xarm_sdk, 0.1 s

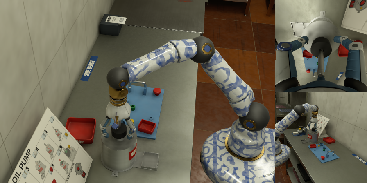R 559 127 163, 0 0 -100, 89 -45 0, 78, tips 0 -47 147, 41 23 147, -41 24 146. Base. Camera 374 1039 1159, 10 -75 -65, -99 -15 2
arm.set_servo_cartesian([558.6, 127.5, 162.7, -179.7, 0.1, 63.5])
arm.set_gripper_position(468)
arm.move_thumb(0.0, -46.9, 146.9)
arm.move_index(40.8, 23.3, 146.9)
arm.move_middle(-41.0, 23.9, 146.4)
base.move(0.0, 0.0, 0.0)

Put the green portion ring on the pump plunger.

arm.set_servo_cartesian([558.6, 127.5, 167.0, -179.7, 0.1, 63.7])
arm.set_gripper_position(464)
arm.move_thumb(0.0, -46.8, 147.0)
arm.move_index(40.8, 23.3, 146.5)
arm.move_middle(-41.0, 24.0, 146.4)
